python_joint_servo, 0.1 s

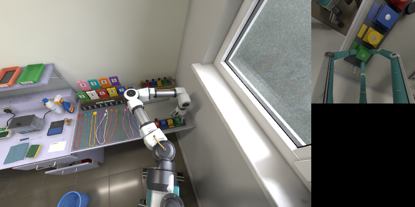R joints 99 49 95 118 -88 -84 -96, -66 -564 43, 0 0 -100, 33 -95 0, 44, tips 0 -29 200, 25 14 200, -25 14 200. Torso joints 264. Base. Head -84 56. Camera 81 -82 996, 6 -55 -83, -99 -11 0
arm.servo_j([1.722, 0.851, 1.655, 2.061, -1.535, -1.461, -1.675])
arm.gripper.move(0.044)
arm.move_thumb(0.000, -0.029, 0.200)
arm.move_index(0.025, 0.014, 0.200)
arm.move_middle(-0.025, 0.014, 0.200)
torso.move(0.264)
base.move(0.000, 0.000, 0.000)
head.move(-1.463, 0.978)

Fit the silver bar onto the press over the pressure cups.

arm.servo_j([1.728, 0.838, 1.602, 2.063, -1.562, -1.503, -1.663])
arm.gripper.move(0.045)
arm.move_thumb(0.000, -0.030, 0.200)
arm.move_index(0.026, 0.015, 0.200)
arm.move_middle(-0.026, 0.015, 0.200)
head.move(-1.461, 0.978)
